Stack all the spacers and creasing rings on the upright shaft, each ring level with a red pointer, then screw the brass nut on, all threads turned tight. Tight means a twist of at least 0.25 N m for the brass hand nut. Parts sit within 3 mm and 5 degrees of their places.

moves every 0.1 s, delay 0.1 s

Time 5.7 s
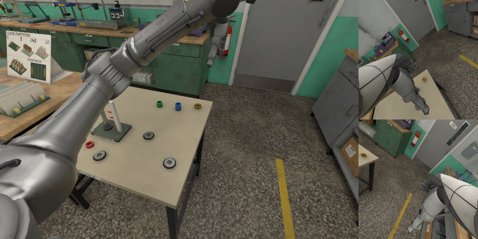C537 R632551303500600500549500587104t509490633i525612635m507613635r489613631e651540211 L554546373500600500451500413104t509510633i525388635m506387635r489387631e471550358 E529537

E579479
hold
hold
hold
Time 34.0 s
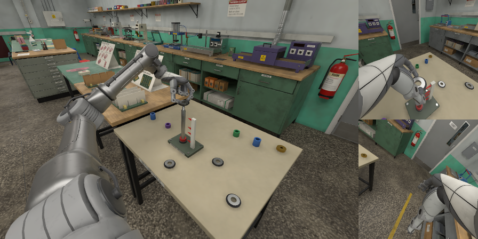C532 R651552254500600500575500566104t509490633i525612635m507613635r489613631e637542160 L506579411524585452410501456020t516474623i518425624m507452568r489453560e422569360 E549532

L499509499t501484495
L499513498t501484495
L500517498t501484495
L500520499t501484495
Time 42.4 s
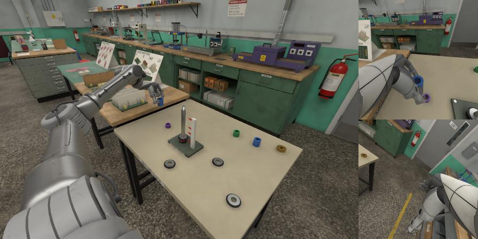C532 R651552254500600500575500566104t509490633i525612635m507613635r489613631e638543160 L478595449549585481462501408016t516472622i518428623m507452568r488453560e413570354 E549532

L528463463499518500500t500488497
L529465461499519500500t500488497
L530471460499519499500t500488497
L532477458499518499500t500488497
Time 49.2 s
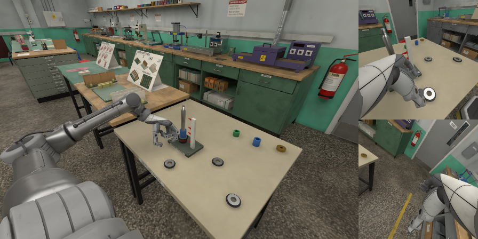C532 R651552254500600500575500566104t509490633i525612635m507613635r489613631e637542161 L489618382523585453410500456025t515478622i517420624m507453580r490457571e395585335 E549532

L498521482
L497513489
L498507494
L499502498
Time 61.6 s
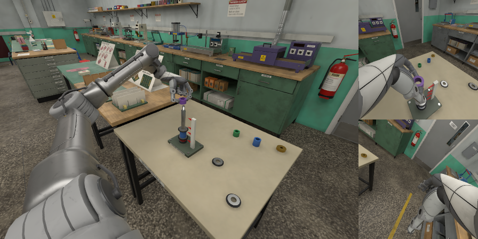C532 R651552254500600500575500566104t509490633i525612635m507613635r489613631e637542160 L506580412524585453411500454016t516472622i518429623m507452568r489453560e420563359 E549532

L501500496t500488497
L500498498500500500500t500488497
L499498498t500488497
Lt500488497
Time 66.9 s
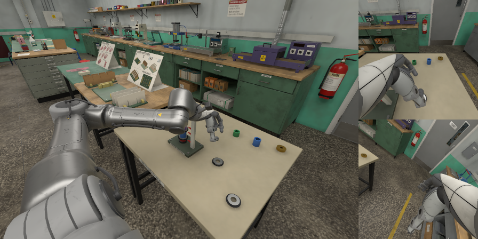C532 R651552254500600500575500566104t509490633i525612635m507613635r489613631e637542161 L542604377546585475452500412026t515478622i517420623m507453580r489456571e417570357 E549532

L500545497500492500500
L500534497501491500500
L500522497501492500500
L500512498500495500500
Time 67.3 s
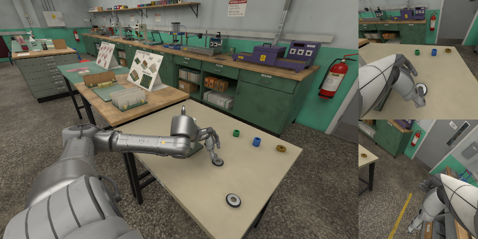C532 R651552254500600500575500566104t509490633i525612635m507613635r489613631e637542160 L542624377550585482465500406026t515478622i517420623m507453580r489456571e420593352 E549532

L500506499
hold
hold
hold
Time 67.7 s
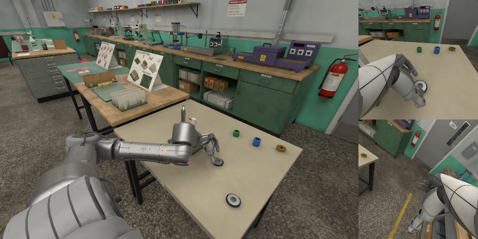C532 R651552254500600500575500566104t509490633i525612635m507613635r489613631e637542161 L542627376550585483468500405026t515478622i517420623m507453580r489456571e420595352 E549532

hold
L505506502
L509513504
L507516503
L502514501
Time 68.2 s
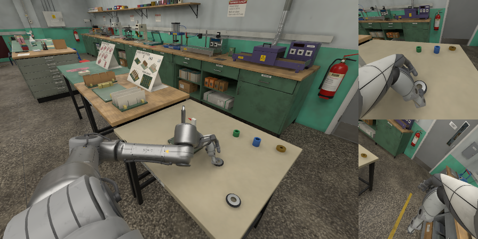C532 R651552254500600500575500566104t509490633i525612635m507613635r489613631e637542161 L545630378550585483468500405026t515478622i517420623m507453580r489456571e423598352 E549532

L499511499
L498508499t500499500i500502500
L499505499t501496500i501505500
hold
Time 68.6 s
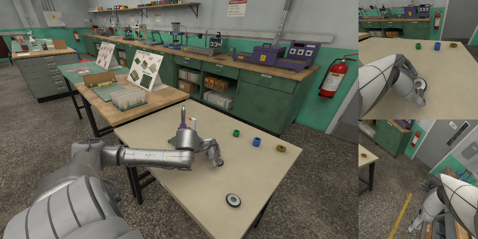C532 R651552254500600500575500566104t509490633i525612635m507613635r489613631e637542161 L545636378550585483468500405025t515478622i517421623m507453580r489456571e423602350 E549532

L500500499t501496500i501505500
Lt500496500i500505500
Lt500501500i500502500
Lt500496499i500505498m500500499r500500499
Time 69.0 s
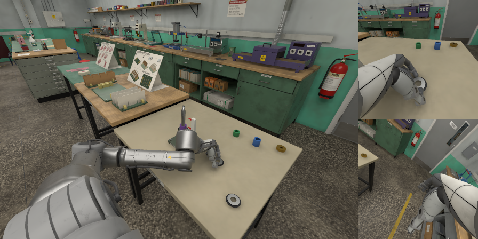C532 R651552254500600500575500566104t509490633i525612635m507613635r489613631e637542161 L545636378550585483468500405020t516475622i518425624m507453580r489456571e423602350 E549532

Lt501490498i502510496m500500496r500500497
Lt501485496i502514494
Lt501485496m500500497r500500497
L499496499t501484496i502515494m500500497r500500497
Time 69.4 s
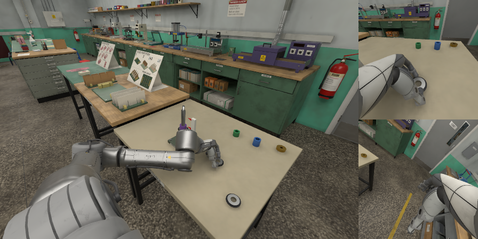C532 R651552254500600500575500566104t509490633i525612635m507613635r489613631e637542161 L545636378550585483468500405020t516475622i517425624m507453577r489456569e423602350 E549532

L499492499501501500500t501484496m500500497r500500497
L500484500501504500500t501484496m500500497r500500497
L499475501500508500500t501484496i503515494m500500497r500499497
L498462502500510499500t501484496m500500497r500499497e493457515
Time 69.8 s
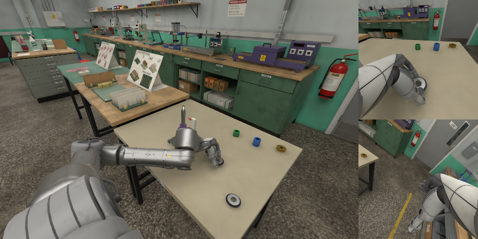C532 R651552254500600500575500566104t509490633i525612635m507613635r489613631e637542161 L545633378549585482465501406020t516475622i517426624m507453573r489456566e423599351 E549532

L496453503500510499500t501484496m500500497r500499497e492448515
L494448505500511500500t501485496m500500497r500499497e493442513
L493446506500511500500t501485496m500499497
L492444507500511500500t501485496r500499499
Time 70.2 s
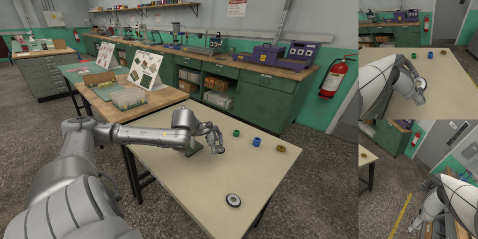C532 R651552254500600500575500566104t509490633i525612635m507613635r489613631e637542160 L543612379546585474450501414019t516475623i518426624m507452569r489455561e418572357 E549532

L492444507500511500500t501485496r500499499
L491445508499511500500t501485495
L488446510499511500500t501485495
L481451516500510500500t501485495
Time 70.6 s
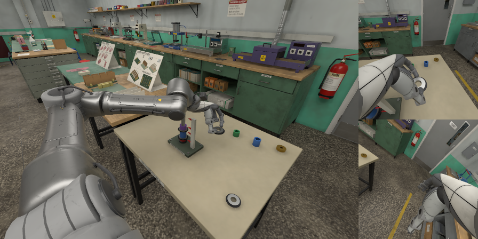C532 R651552254500600500575500566104t509490633i525612635m507613635r489613631e637542160 L540593382542585467438500421020t516475623i518426624m507452568r489454560e416554357 E549532

L474460522500510500500t501485496
L467474528500511500500t501485496
L462488533500511500500t501485496e497501498
L458500535500511500500t501485496e498516502
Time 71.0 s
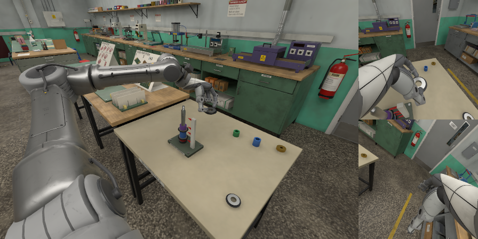C532 R651552254500600500575500566104t509490633i525612635m507613635r489613631e637542161 L530576391536585461427501432020t516474622i518426624m507452568r489454560e414540353 E549532

L458506534500511500500t502485496e502525507
L463507531500511501500t502485496e507529510
L469507526500511501500t502485496e512527512
L478506518500511501500t502485496
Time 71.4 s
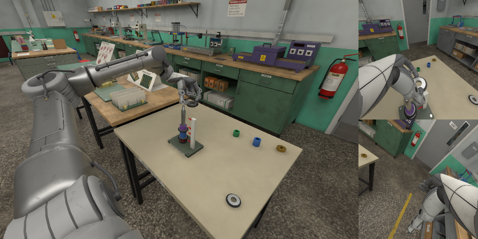C532 R651552254500600500575500566104t509490633i525612635m507613635r489613631e638543160 L514577405531585456417502445020t516474622i518426624m507452568r489454560e413547354 E549532

L485504511500510501500t502485496
L492502505500506501500t502485495
Lt502485495
Lt502485495
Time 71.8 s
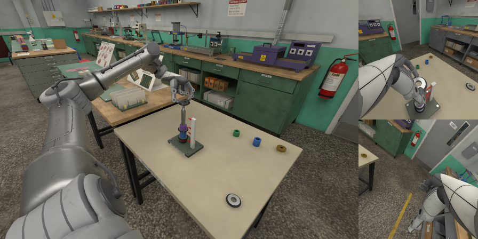C532 R651552254500600500575500566104t509490633i525612635m507613635r489613631e637542160 L507579411525585453410502456020t516474622i518426624m507452568r489454560e418554358 E549532

L499499498500500501500t502485496
hold
hold
L499501498500500501500
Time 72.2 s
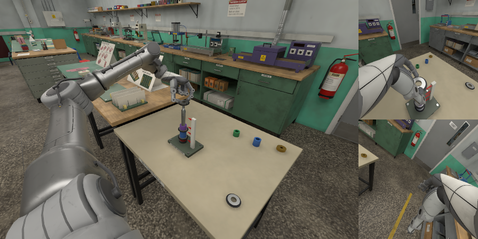C532 R651552254500600500575500566104t509490633i525612635m507613635r489613631e637542160 L507579411524585453410501456020t516474622i518425624m507452568r489454560e418554358 E549532

L499504497
L499508497500500501500
L499511498
L499515499
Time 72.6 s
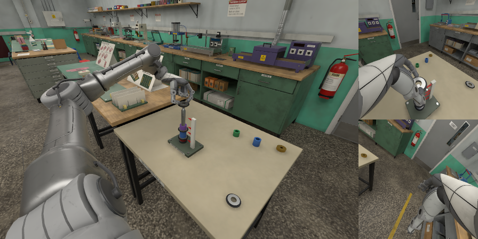C532 R651552254500600500575500566104t509490633i525612635m507613635r489613631e637542160 L506581411523585452410500456020t516474622i518425624m507452568r489454560e418554358 E549532

L500519499
L500523499
L499525498
L499531498
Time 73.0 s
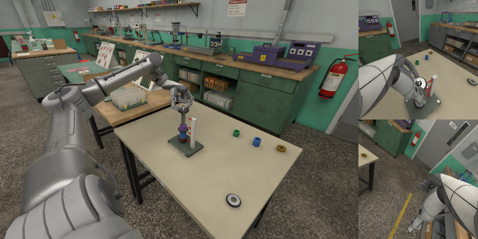C532 R651552254500600500575500566104t509490633i525612635m507613635r489613631e637542160 L506591411523585452410499456020t516474622i518426624m507452568r489454560e417560358 E549532

L500534499
L500529499
L499520499
L499510498
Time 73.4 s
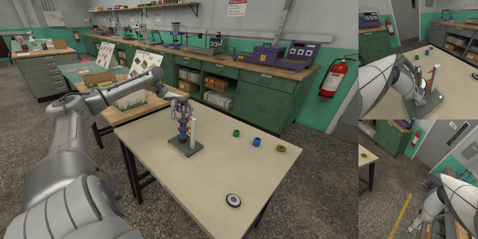C532 R651552254500600500575500566104t509490633i525612635m507613635r489613631e637542160 L506603411523585452410499456020t516474622i518426624m507452568r489454560e417565357 E549532

L500505498t502488497i501511496
L500502499t500496499i500504499
Lt500501500i500499500
hold
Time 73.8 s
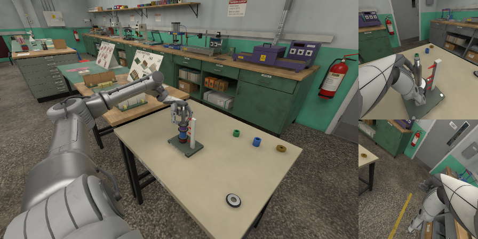C532 R651552254500600500575500566104t509490633i525612635m507613635r489613631e637542160 L506607411523585452410499456020t516474622i518425624m507452568r489454560e417567357 E549532

Lt500502500i500499500
Lt500503500i500497500m500501502r500501502
L499499498t499504500i499496500m500501506r500501505
Lt500502500m500502508r500502508
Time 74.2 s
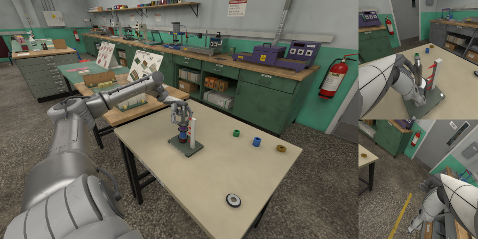C532 R651552254500600500575500566104t509490633i525612635m507613635r489613631e637542160 L506607411523585452410499456022t515476622i518424624m507452568r489454560e417567357 E549532

L500498500t500501500m500501508r500502507
L498492505m500500506r500501505
L495486511m500499504r500501503
L495480522r500500502
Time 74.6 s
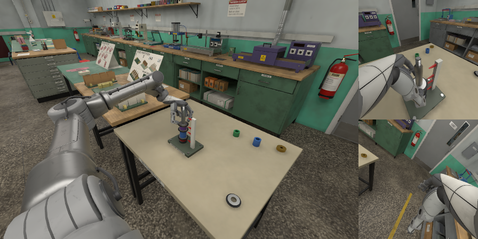C532 R651552254500600500575500566104t509490633i525612635m507613635r489613631e637542160 L506606412523585452410499456025t515478622i517421624m507454578r489456569e418567358 E549532

L499478532r500500502
L512482535m500500501
L528490530
L542498513500498501500
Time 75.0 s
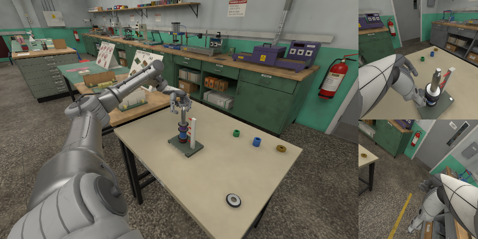C532 R651552254500600500575500566104t509490633i525612635m507613635r489613631e638542160 L507598425523585452410500456025t515478622i517421624m507453580r489456571e430568364 E549532

L550503497501496500500e524506507
L551507486501492500500
L550508483501488500500
L550509482501487500500
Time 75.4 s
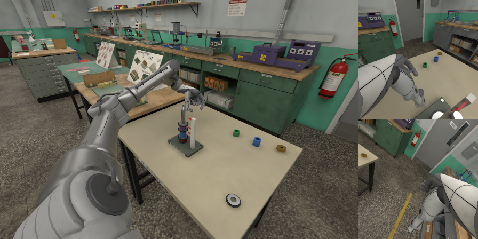C532 R650552253500600500575500566104t509490633i525612635m507613635r489613631e637542160 L526599426525585453413499451025t515478622i517421624m507453580r489456571e441570368 E549532

L551509482501487499500
L552509482501487499500
L551509481501487499500
L551509481501487499500
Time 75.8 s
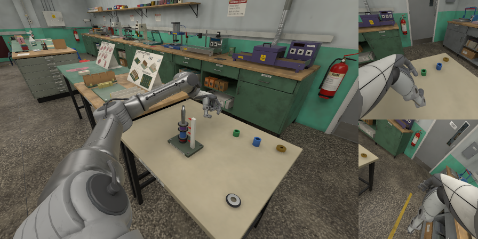C532 R651552254500600500575500566104t509490633i525612635m507613635r489613631e637542160 L550604419534585460425498434025t515478622i517421624m507453580r489456571e447576368 E549532

L551509481501487498500
L551510481501487498500
L551511481500487499500
L550513482500487499500
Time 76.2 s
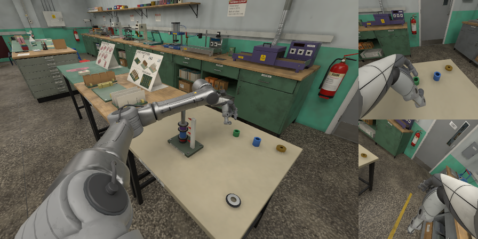C532 R651552253500600500575500566104t509490633i525612635m507613635r489613631e637542160 L569608413540585466437499422025t515478622i517421624m507453580r489456571e455581369 E549532

L549517483501487499500
L542522486501487499500
L535524489501487499500
L524522492501487499500
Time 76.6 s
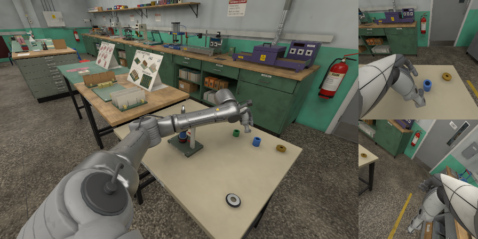C532 R650552253500600500575500566104t509490633i525612635m507613635r489613631e637542160 L591617407547585475455499411025t515478622i517421624m507453580r489456571e474593366 E549532

L515518495501488499500
L507511497500493500500
L502504498500497500500
hold
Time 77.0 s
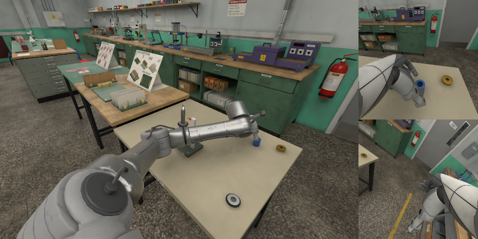C532 R650552253500600500575500566104t509490633i525612635m507613635r489613631e637542160 L597623406550585482467500406025t515478622i517421624m507453580r489456571e479597363 E549532

hold
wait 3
L499500500
hold
hold
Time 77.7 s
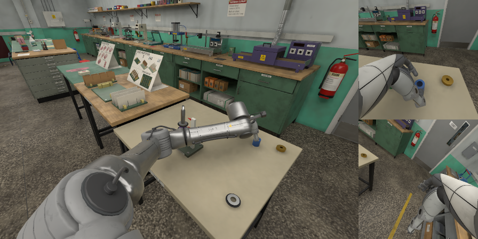C532 R650552253500600500575500566104t509490633i525612635m507613635r489613631e637542160 L597623406550585483467500405025t515478622i517421624m507453580r489456571e480598363 E549532

hold
L504506502
L509513504
L507515502
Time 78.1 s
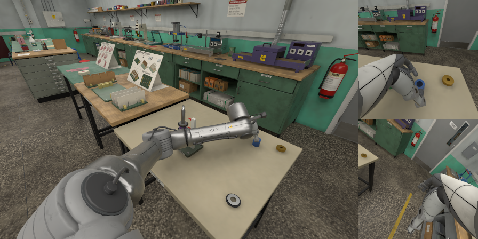C532 R650552253500600500575500566104t509490633i525612635m507613635r489613631e637542160 L599625407550585482467500406025t515478622i517421624m507453580r489456571e481598363 E549532

L502514500
L498511499
L498507500t500498500i500502500e501501499
L499504500t501495500i500505500
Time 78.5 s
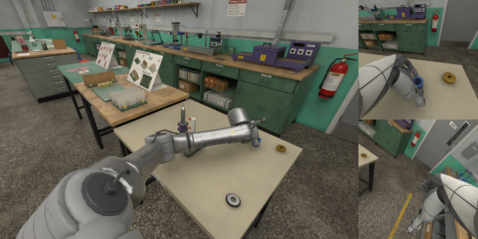C532 R650552253500600500575500566104t509490633i525612635m507613635r489613631e637542160 L600631407550585483467500406025t515478622i517421624m507453580r489456571e483601361 E549532

L499502500i500505500
Lt501495500i501505500
Lt501495500i501505500
Lt501495500i500501500
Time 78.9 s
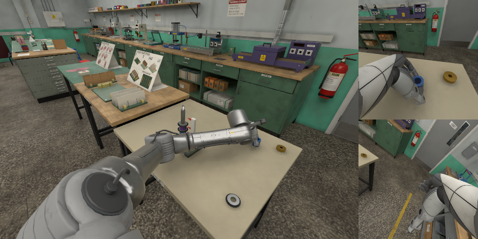C532 R650552253500600500575500566104t509490633i525612635m507613635r489613631e637542160 L600632407550585483467500405017t516473622i518426624m507453580r489456571e482601361 E549532

Lt500496499i500505498m500500499r500500499
Lt500492497i501509496m500500496r500500497
Lt501489496i503514494
Lt500488497i502513495m500500496r500500497
